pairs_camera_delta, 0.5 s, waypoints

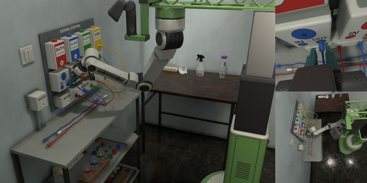R -390 -65 1665, -60 59 54, 38 -38 84, 23. Base. Camera 842, -2 -91 -40

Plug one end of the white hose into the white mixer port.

position x=+61 y=-19 z=-78 rotation rx=-0.6 ry=-16.0 rz=-7.1 grip=-1 | base forward=+0 left=+0 turn_left=+0.0
